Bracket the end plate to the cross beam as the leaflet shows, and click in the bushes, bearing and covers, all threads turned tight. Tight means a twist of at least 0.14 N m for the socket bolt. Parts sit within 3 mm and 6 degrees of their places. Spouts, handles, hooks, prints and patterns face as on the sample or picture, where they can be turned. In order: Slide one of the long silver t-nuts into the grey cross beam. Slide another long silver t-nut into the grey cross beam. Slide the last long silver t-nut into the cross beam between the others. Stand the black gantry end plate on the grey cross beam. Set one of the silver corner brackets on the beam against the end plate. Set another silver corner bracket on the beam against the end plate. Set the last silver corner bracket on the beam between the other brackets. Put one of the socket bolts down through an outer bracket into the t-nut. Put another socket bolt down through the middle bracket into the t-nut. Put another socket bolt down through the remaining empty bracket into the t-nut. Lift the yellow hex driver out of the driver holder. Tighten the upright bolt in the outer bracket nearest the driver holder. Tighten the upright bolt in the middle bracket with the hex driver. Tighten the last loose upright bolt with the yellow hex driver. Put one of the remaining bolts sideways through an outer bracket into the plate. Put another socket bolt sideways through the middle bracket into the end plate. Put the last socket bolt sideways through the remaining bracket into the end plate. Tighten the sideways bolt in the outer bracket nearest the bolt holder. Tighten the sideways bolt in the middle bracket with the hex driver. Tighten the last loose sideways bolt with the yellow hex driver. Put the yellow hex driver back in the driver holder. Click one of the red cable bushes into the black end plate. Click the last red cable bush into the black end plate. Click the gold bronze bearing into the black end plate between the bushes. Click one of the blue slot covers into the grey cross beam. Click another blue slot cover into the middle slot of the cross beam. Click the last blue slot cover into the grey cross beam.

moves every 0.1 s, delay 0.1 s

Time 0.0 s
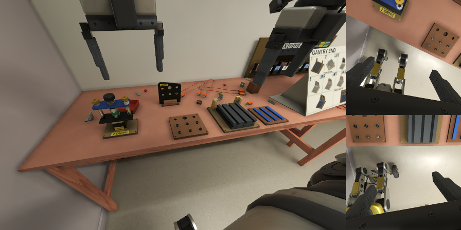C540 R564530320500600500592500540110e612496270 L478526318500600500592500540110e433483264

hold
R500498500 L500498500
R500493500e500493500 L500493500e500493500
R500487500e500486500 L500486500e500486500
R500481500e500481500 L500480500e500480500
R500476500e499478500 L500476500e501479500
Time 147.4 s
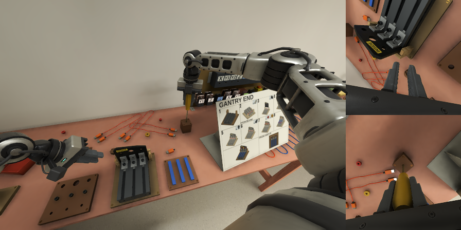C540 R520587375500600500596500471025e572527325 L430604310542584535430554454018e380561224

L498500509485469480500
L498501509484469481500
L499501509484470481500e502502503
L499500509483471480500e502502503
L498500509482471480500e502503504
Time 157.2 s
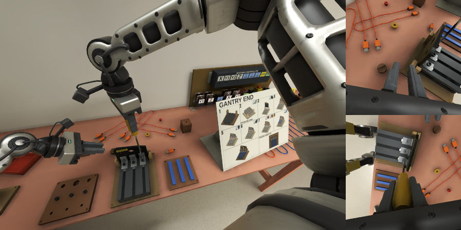C540 R467570317500600499436501577025e535491314 L428605321559570541557501418018e383566227

R501501498500443500500
R501501499500441500500e503512508
R500500499500441500500
R500499500500441500500
R501500500500440500500
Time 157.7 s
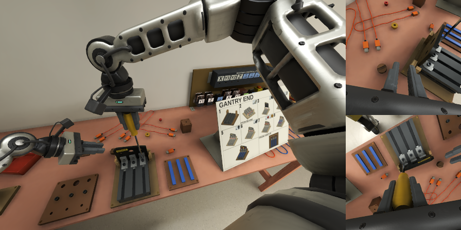C540 R467570317500600500401500489025e537498319 L428605321559570541557501418018e383566227

R501500500500440500500
R501500500500440500500
R500500500500441500500e502510505
R500501500499441500500
R500500500499440500500
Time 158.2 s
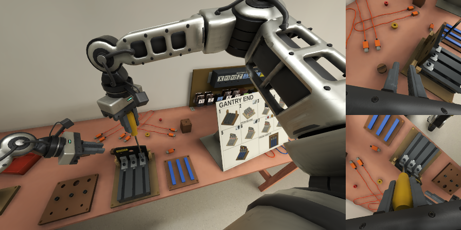C540 R467570317500600500465500406025e538505322 L428605321559570541557501418018e383566227

R500500500500440501500
R500500500500440501500e501508503
R500500499500440500500
R500500499500441500500
R500500500500441500500
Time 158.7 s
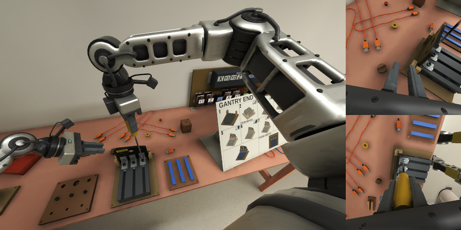C540 R467570317500600500568500427025e539510324 L428605321559570541557501418018e383566227

R500500500500440500500
R499500500500440500500e499505501
R499500499500440500500
R499500499500440500500
R500500499500440500500
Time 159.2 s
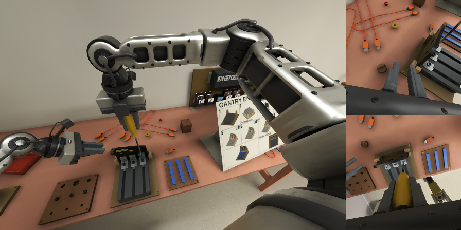C540 R467570317500600500596500527025e539515325 L428605321559570541557501418018e383566227

R500500499500441500500
R500500499500445500500
R500502499500465500500
R500503500500486500500
R500505500
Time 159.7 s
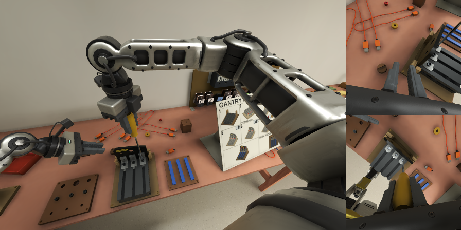C540 R467570316500600500533500594025e538519326 L428605321559570541557501418018e383566227

R500506500
hold
hold
R500501502500524500500e500494499
R500501503500549500500
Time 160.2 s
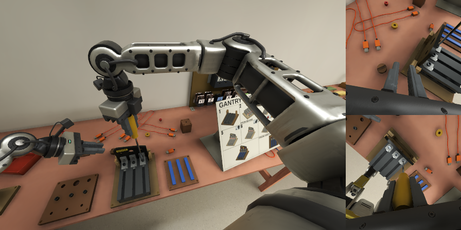C540 R467572316500600500531500595025e538520327 L428605321559570541557501418018e383566227

R499501504500559500500
R499501504501559499500
R499501504501559499500
R500501503502559500500e501491498
R500501502503559500500
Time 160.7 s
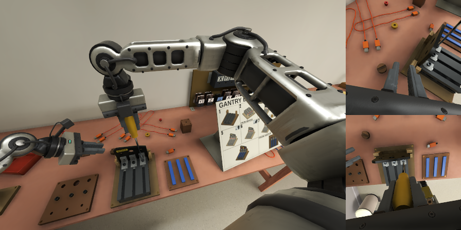C540 R467572317501600498597500526025e538517326 L428605321559570541557501418018e383566227

R500501501503559500500
R500501502503559500500
R500501502502559500500e501489497
R500501502502559500500
R499501501503559499500
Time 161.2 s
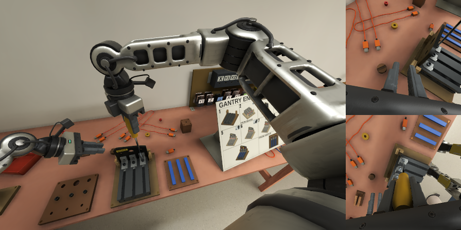C540 R467572317501600498567498426025e538513325 L428605321559570541557501418018e383566227

R499501501503559499500
R500501501503559500500e500488496
R500501502503559500500
R499501502502560500500
R499501502502560499500e498486494
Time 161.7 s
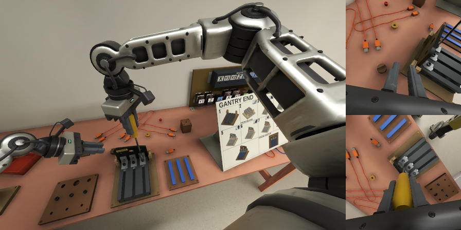C540 R467572317500600498466498406025e538508323 L428605321559570541557501418018e383566227

R499501501503559499500
R499501501503559499500
R499501502503559500500
R499501502502559500500
R499501502502559500500
